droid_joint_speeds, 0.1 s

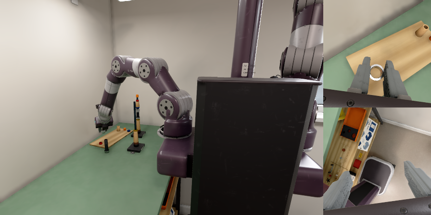R joints 27 -14 11 142 38 44 95, 286 -193 288, 24 36 -90, 51 -84 -20, 94. L joints 66 40 33 78 125 20 35, 346 679 106, 51 46 -73, 67 -75 0, 26. Torso joints 794. Base. Camera -539 104 504, 94 21 -25, 22 -98 0

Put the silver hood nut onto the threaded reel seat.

[-0.02, 0.01, 0.02, 0.01, 0.03, -0.04, -0.02, 0.00, 0.19, -0.68, 0.37, 0.65, 0.54, 0.23, -0.67, 0.83, 0.008, 0.000, 0.000, 0.00]
